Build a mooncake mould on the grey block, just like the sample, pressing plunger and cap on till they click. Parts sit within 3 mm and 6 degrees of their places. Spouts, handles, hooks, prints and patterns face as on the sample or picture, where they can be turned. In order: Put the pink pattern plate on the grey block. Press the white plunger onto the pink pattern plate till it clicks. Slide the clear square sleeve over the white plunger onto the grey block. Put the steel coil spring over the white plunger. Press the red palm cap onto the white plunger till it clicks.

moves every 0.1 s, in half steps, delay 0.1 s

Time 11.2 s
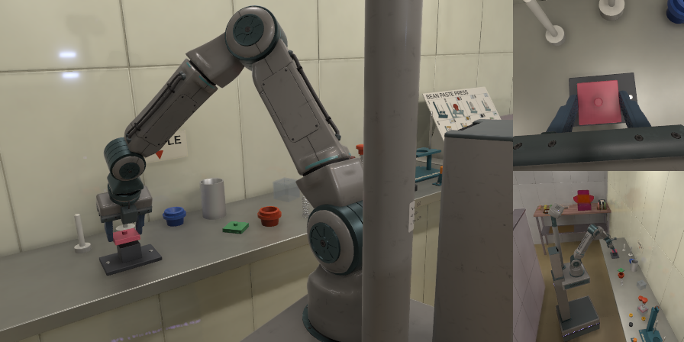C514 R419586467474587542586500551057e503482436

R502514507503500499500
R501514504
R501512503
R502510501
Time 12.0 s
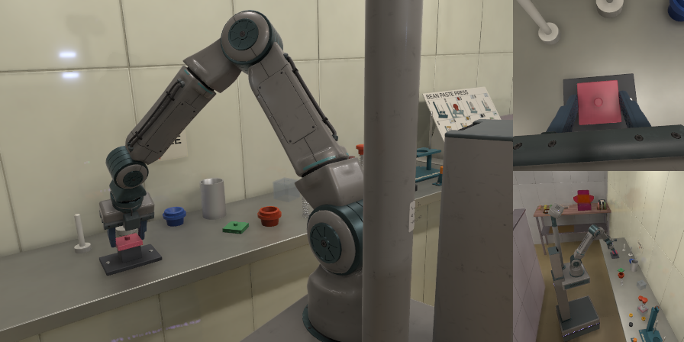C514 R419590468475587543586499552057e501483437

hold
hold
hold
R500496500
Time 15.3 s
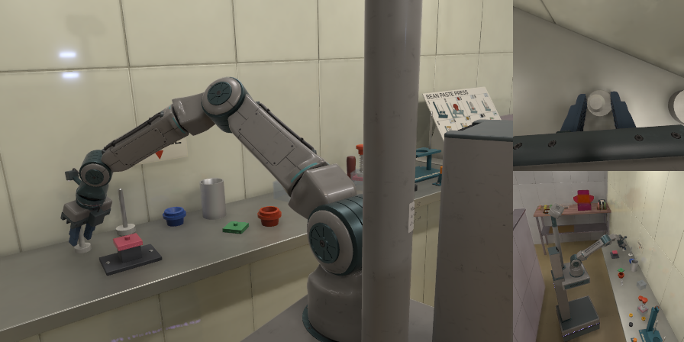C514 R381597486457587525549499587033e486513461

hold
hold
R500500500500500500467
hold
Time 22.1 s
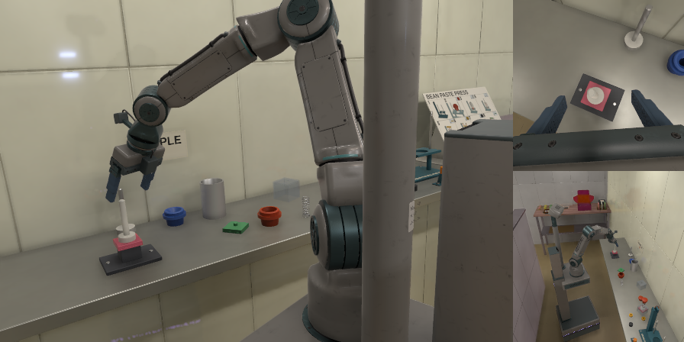C514 R426558470459587529556499583091e529474433

R569480577500536500500
R573492583500540500500
R575500583500540500500
R577506584500540500500
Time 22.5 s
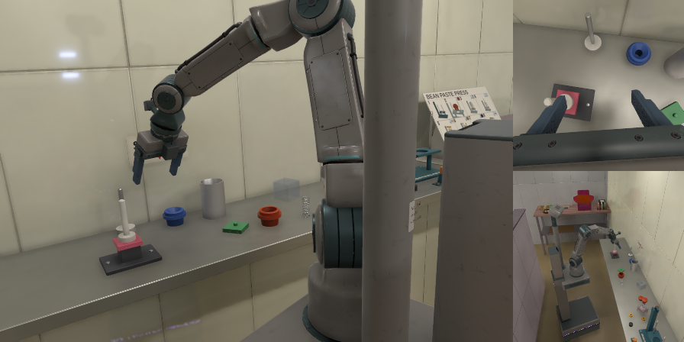C514 R439556484467587537574499567091e532472429

R577510584500540500500
R577512582500540500500
R577514582501540498500
R577516582501540498500
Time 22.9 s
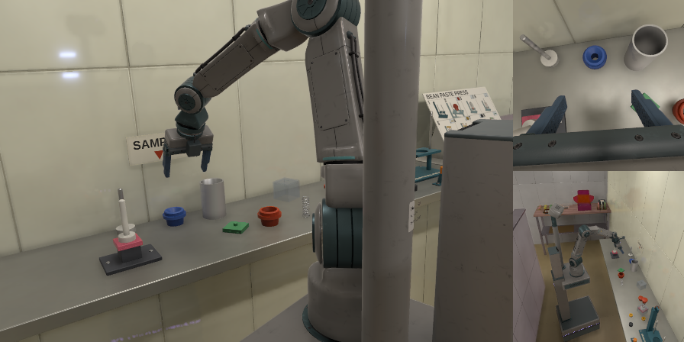C514 R457558503480587546591500540091e534472429

R575518581500540500500
R575520581500540500500e508514537
R578522580501538498500e508518543
R578520580501540498500
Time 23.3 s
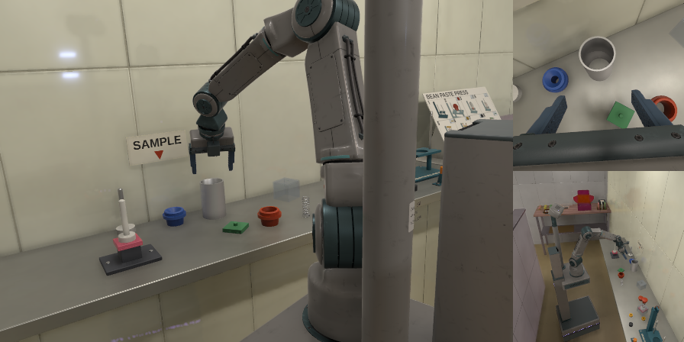C514 R473562520494587549599499513091e535475437

R576520579500540500500
R577522578500540500500
R577522578500538500500
R575522577501538498500
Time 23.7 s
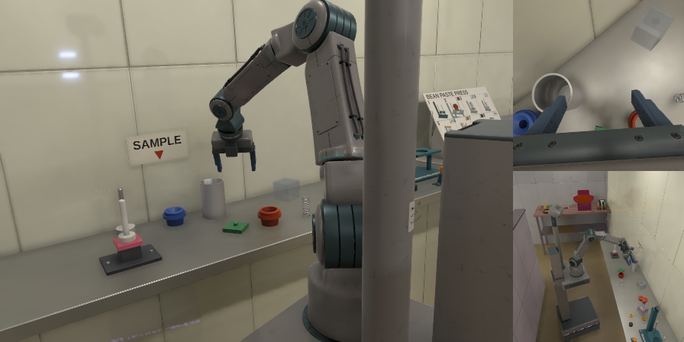C514 R487566534506587549599500488091e535479443

R574522574501538498500
R572524574500538500500
R572522572500538500500
R571524569500536500500e506544555
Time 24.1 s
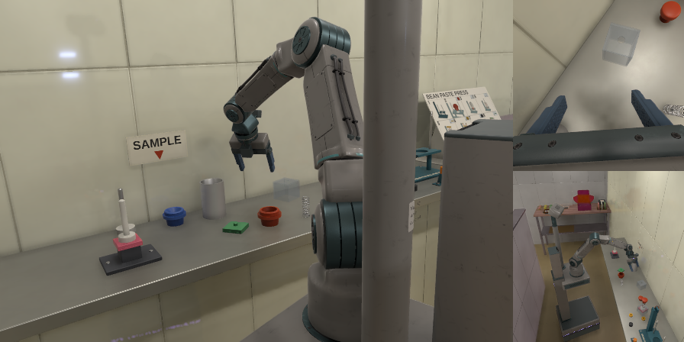C514 R504571551521587544591499458091e535487457

R567526568501534498500e506548555
R566528565503534499500
R560528559503532499500
R544526545500524500500
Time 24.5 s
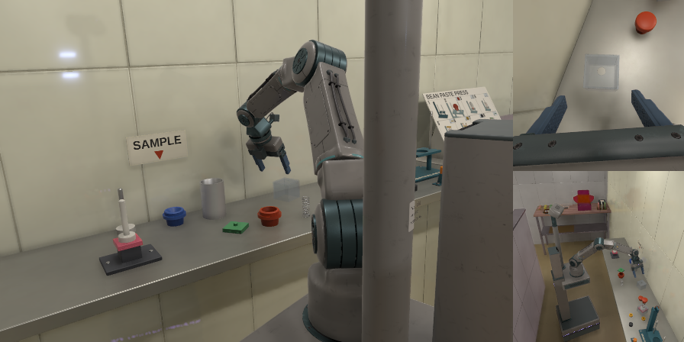C514 R517576564531587539580499440091e536495465

R528522529500514500500
R514514513
hold
hold
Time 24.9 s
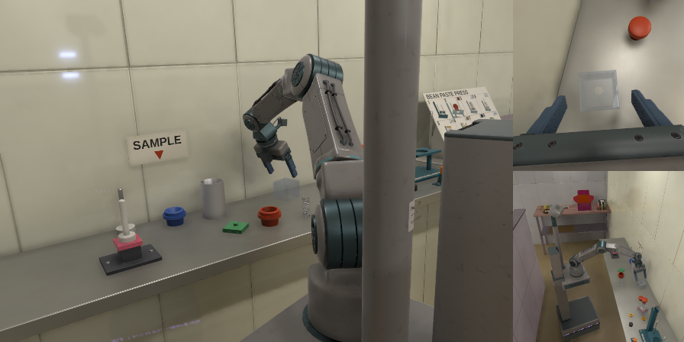C514 R522580569534587536574499433091e536502471

R504506506
R511518512
R517532519501502498500
R517540519
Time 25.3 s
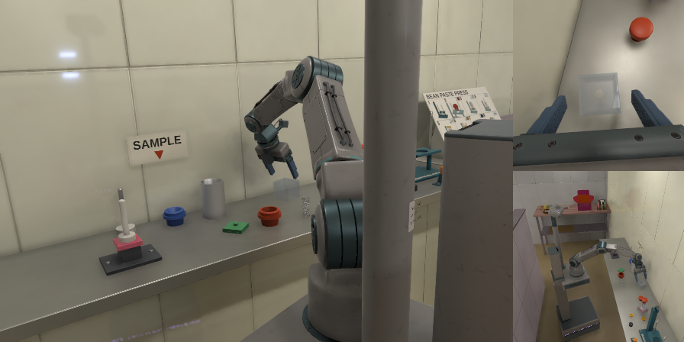C514 R523582570534587537574499433091e536503472

R511540512
R504536506
R500528500
R498520499
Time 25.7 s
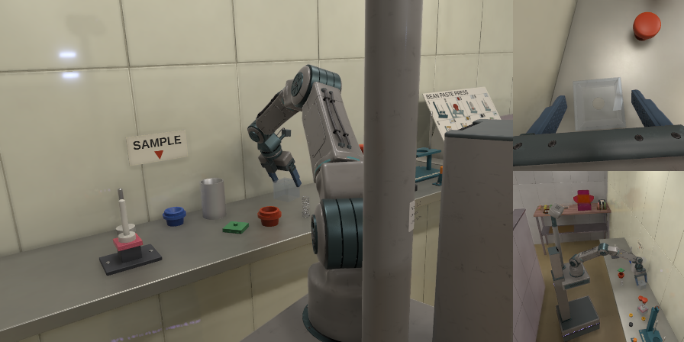C514 R525590573535586537573499432091e536508476

R500510500
hold
hold
hold
R500500500500500500472
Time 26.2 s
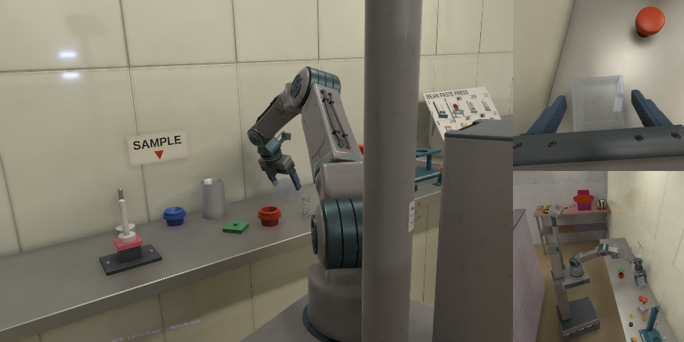C514 R525592573535586537573499432091e535508476

hold
hold
hold
R501490498
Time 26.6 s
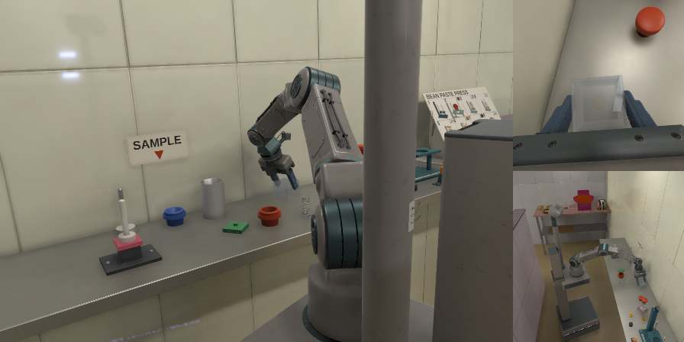C514 R525592573535586537574499432066e535508476

R501476498
R499450497
R497424497500498500500
R487408489500494500500
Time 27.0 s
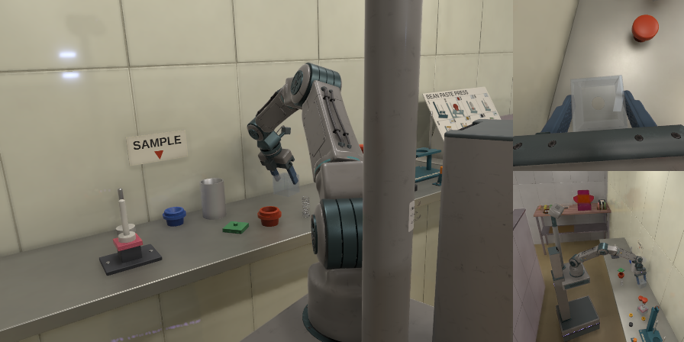C514 R525585572535586537574499432066e536506475

R474406476500490500500e506458464
R459418460500486500500
R445436445500482500500
R430452433500476500500
